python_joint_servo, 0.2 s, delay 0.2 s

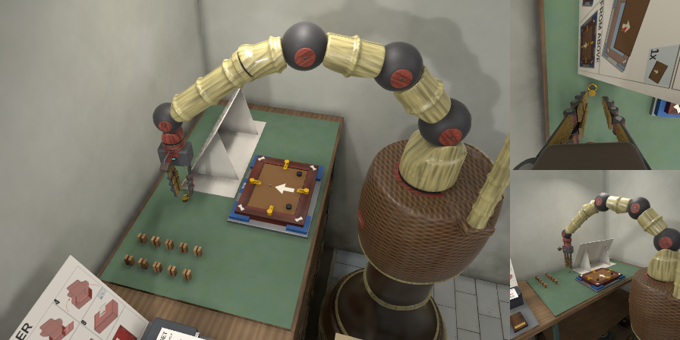R joints 8 43 23 60 0 54 96, 763 -96 74, -1 0 -100, -97 24 1, 30. Torso joints 297. Base. Camera 576 845 1035, -3 -72 -69, -100 7 -3
arm.servo_j([0.132, 0.751, 0.401, 1.045, 0.001, 0.945, 1.678])
arm.gripper.move(0.030)
torso.move(0.297)
base.move(0.000, 0.000, 0.000)

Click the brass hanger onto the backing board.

arm.servo_j([0.142, 0.791, 0.405, 1.021, -0.004, 0.915, 1.699])
